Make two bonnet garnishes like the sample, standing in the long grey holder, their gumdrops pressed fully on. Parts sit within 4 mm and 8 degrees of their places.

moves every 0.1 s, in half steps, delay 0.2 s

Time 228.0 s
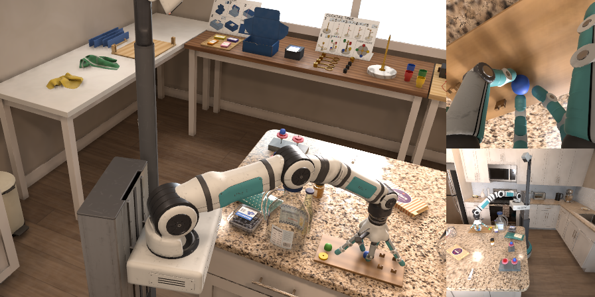C531 R641788564500600500521500598031t500477647i608465634m514520647r486518647l389464631e556677532

Rt500503498i504498496m498498498r502498498
Rt500506495i501499499m497496496r504495496l501500501
Rt500505496i498500501m498497497r503496497l504501503
Ri497501502l505502504
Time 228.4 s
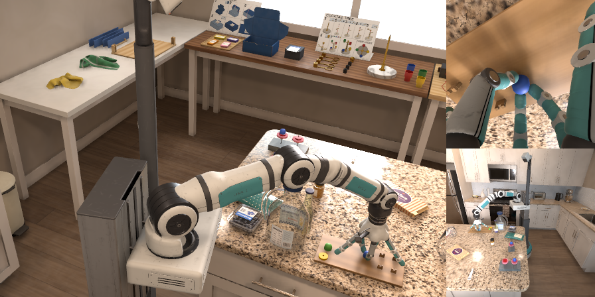C531 R641787564500600500521500598022t500481648i608465633m511516648r488515647l390464631e556677532

Rt500504498i497501502r502497498
Rl505502504
Ri502500499l506502504
R498494498
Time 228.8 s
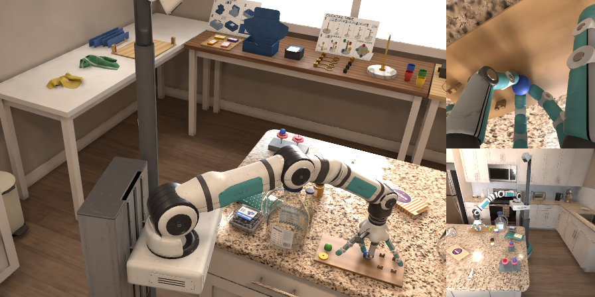C531 R641788564500600500521500598021t500481646i602467638m512516647r489515646l394466635e556677532

R498480498
R500462500i502499498l504501503
R503438503501500496500
R511422505504500493500
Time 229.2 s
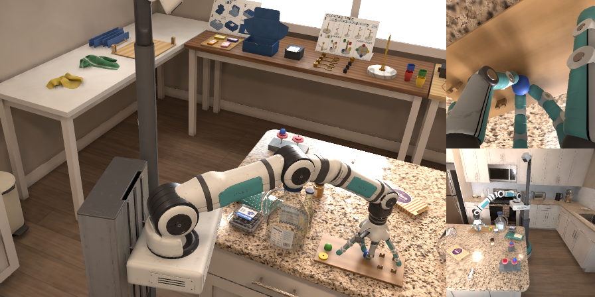C531 R642786564500600500521500598022t500481646i602467638m512515647r489515646l400468639e556676531

R522406511505500489500
R529400515505500485500l499500499
R531396517506500483500
R528394514506500483500
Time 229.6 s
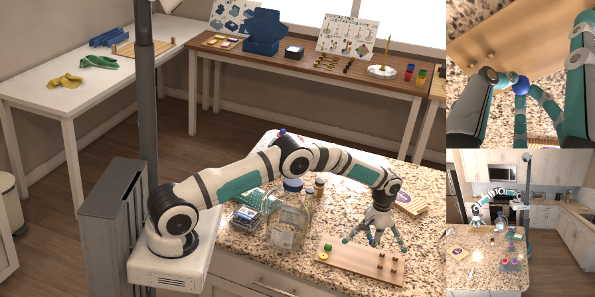C531 R645771566505600502521497598022t500481646i599468640m512515647r489515646l403468642e554667531

R524392513506500481500i504499497l501500500
R520392511506500481500
R514390509506500481500
R510390508506500483500
